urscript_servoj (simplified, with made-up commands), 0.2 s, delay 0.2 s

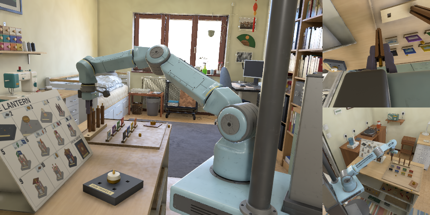R joints 14 60 45 56 -66 91 -32, 728 40 155, 0 0 -100, 46 -89 0, 15. Torso joints 564. Base. Camera -179 821 413, 54 -82 -19, -83 -56 4
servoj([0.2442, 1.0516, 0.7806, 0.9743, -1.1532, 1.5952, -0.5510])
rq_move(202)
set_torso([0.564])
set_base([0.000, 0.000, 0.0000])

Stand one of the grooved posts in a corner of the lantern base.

servoj([0.3030, 0.8778, 0.8545, 1.3901, -1.0788, 1.4025, -0.1717])
rq_move(255)
set_base([0.000, 0.000, 0.0001])
